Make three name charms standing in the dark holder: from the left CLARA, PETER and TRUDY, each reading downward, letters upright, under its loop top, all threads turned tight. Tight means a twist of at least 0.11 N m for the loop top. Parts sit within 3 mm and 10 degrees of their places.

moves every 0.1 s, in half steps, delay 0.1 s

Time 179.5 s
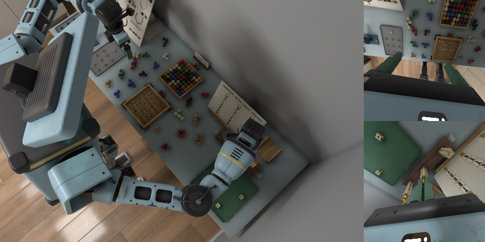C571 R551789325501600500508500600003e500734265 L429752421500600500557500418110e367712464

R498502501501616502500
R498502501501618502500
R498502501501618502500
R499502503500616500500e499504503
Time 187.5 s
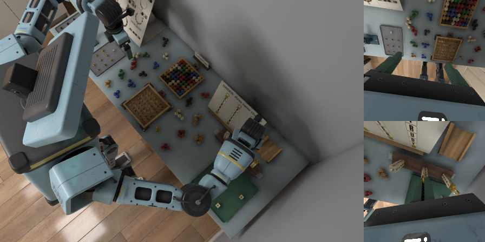C571 R551789325501600500587499450003e499738266 L429752421500600500557500418110e367712464

R501502502502616499500
R501502502502616499500
R501502502500618500500
R503502501500618500500
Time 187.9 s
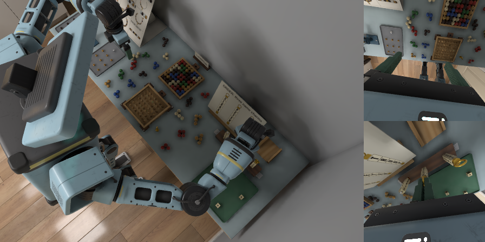C571 R551789325500600500516500401003e499740267 L429752421500600500557500418110e367712464

R502502499502618499500e499508498
R500502500501616497500
R500502500499616498500
R502502499500616500500
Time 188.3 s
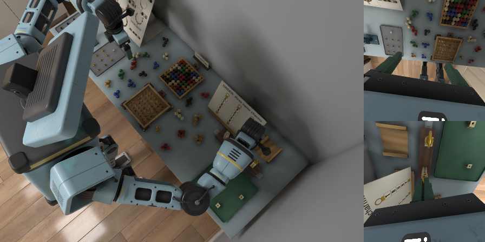C571 R551789325501600500433501426003e498742268 L429752421500600500557500418110e367712464

R502502499500616500500
R500502500500616500500e496508502
R499502498500616500500
R499502498500608500500
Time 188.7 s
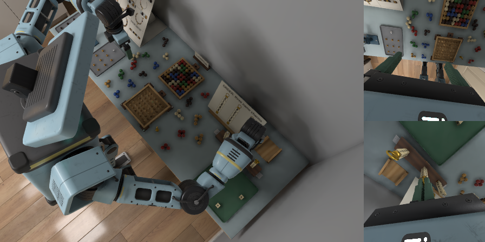C571 R551789325501600501400501506003e497744269 L429752421500600500557500418110e367712464

R500502500500568500500
hold
hold
R500502500500500500500
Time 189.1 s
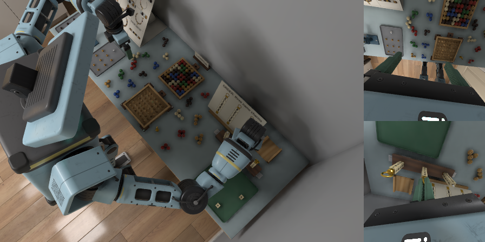C571 R551789325501600501406500535003e497746269 L429752421500600500557500418110e367712464

hold
R500502500500500500530
hold
hold
hold
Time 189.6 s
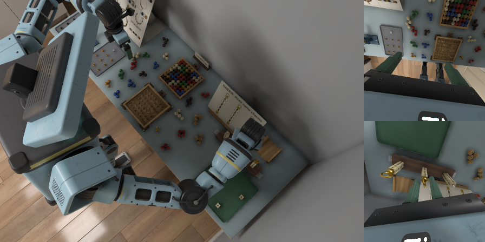C571 R551790325501600501407500536033e497746269 L429752421500600500557500418110e367712464

R500500500500490500500
R500500500500450500500
R500498500500408500500
R500498500500388500500e506482493
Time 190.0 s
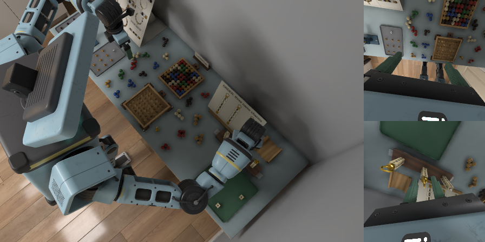C571 R551790325501600500400501500033e497745269 L429752421500600500557500418110e367712464

R500500500500382500500
R500500500500382500500
R500500500500386500500
R500500500500384500500
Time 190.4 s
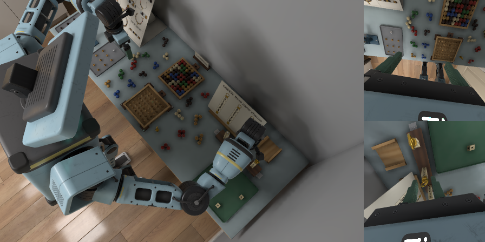C571 R551790325501600500438501422033e498742268 L429752421500600500557500418110e367712464

R500500500501384502500e505484496
R500498500501384502500
R500498500500384500500
R498500501500384500500
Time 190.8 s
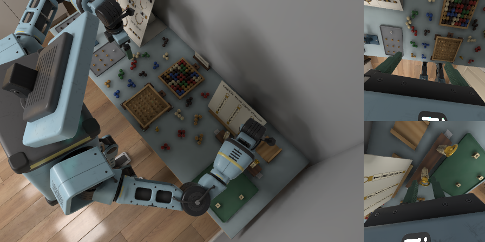C571 R551790325501600500522500402033e499739267 L429752421500600500557500418110e367712464

R500500500500392500500
R500500500500434500500
R500500500500478500467
R500500500
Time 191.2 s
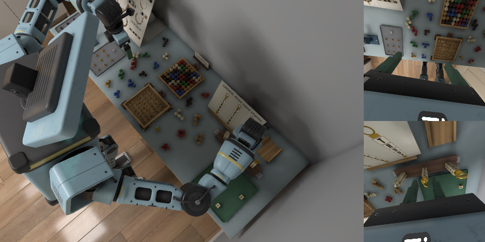C571 R551789325501600500568500426032e499739266 L429752421500600500557500418110e367712464

hold
hold
hold
hold
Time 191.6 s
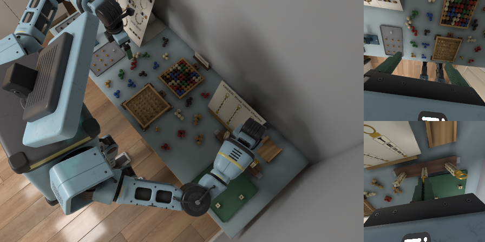C571 R551789325501600500567500426003e499739266 L429752421500600500557500418110e367712464

R500500500500508500500
R500500500500546500500
R500502500500588500500e500502500
R500502500500608500500
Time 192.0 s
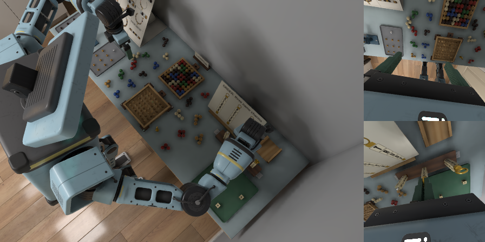C571 R551789325501600500538500408003e499739267 L429752421500600500557500418110e367712464

R500502500500610500500
R500502500500610500500
R500502500500610500500
R500502500500610500500e497506503
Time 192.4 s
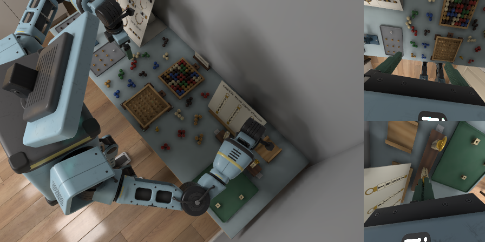C571 R551789325501600500456500410003e498741267 L429752421500600500557500418110e367712464

R500502500500602500500
R501502502500566500500
hold
hold
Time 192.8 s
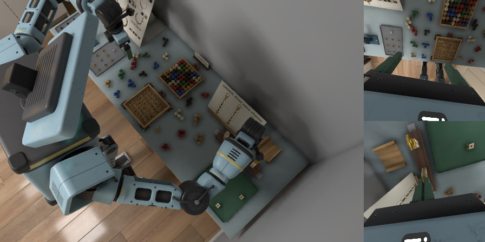C571 R551789325501600500419500441003e498742268 L429752421500600500557500418110e367712464

hold
R500502500502502499517
hold
hold
hold
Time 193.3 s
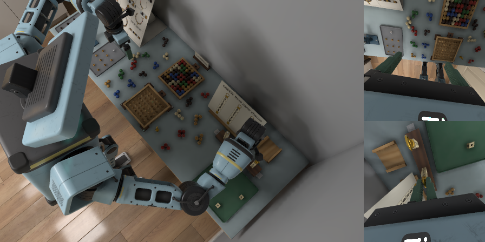C571 R551790325501600500419501441020e498742268 L429752421500600500557500418110e367712464

hold
hold
R500474500
R498448501501498502500
R483436507501488502500
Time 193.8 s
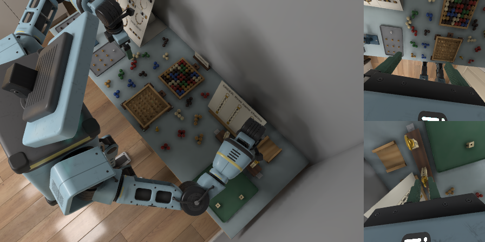C571 R551786325501600501419501441020e499740267 L429752421500600500557500418110e367712464

R463448514500476500500
R431482521500454500500
R404520529500434500500e492516471
R388538533500424500500e489522474
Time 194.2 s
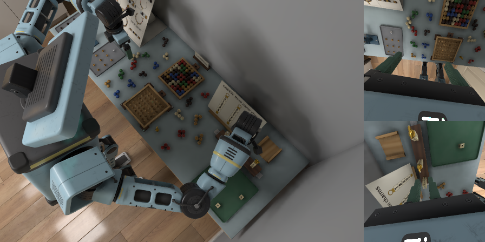C571 R539779329501600501438501422020e498741263 L429752421500600500557500418110e367712464

R386540534501422502500e489522485
R384540535499422503500
R384542533499424503503
R386542534501424502500
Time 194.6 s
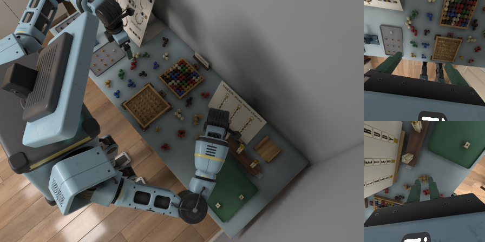C571 R514787336501600500492500400021e495746261 L429752421500600500557500418110e367712464

R386542534501422502500
R385540532501424502500
R386540534501424502500
R386540534501424502500
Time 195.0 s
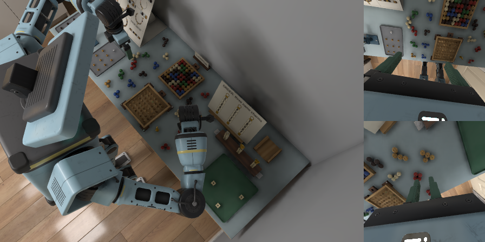C571 R489797344500600501549500413023e493753267 L429752421500600500557500418110e367712464

R388538533500426500500e493526553
R392538532500428500500e491524559
R401536528499434503500
R428534520499452503500
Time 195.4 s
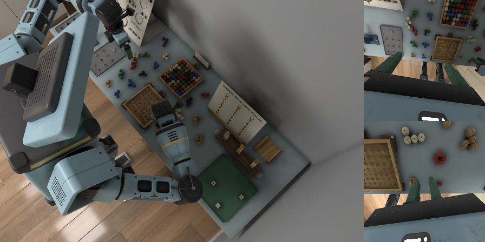C571 R465805351500600500588500453023e491759280 L429752421500600500557500418110e367712464

R457530512501470502500
R480518504
R494506501500498500500
R500500500
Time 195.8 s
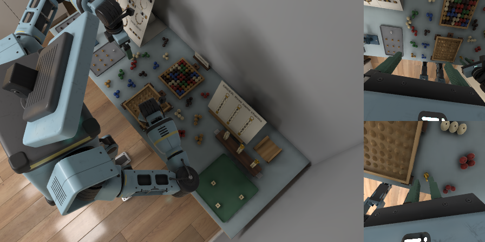C571 R456810354500600500596500471023e489761283 L429752421500600500557500418110e367712464

hold
hold
hold
R506516498500498500497
R511532495500498500491
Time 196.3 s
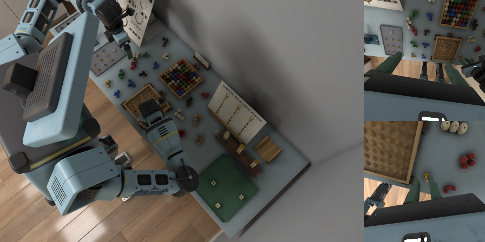C571 R457811354500600500596500471023e489762283 L429752421500600500557500418110e367712464

R509536496
R504532498
R500520500
hold
